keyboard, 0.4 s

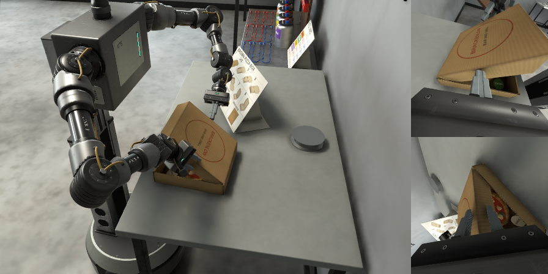R -45 873 938, 50 75 44, -63 66 -41, 33. L 27 865 1230, -23 51 -83, -97 -2 26, 0. Base. Camera 1022, 0 62 78, 100 0 0

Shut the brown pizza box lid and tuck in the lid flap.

R> a2 f4 l2 x1 L> d27 r31 s50 i16 e2 j2
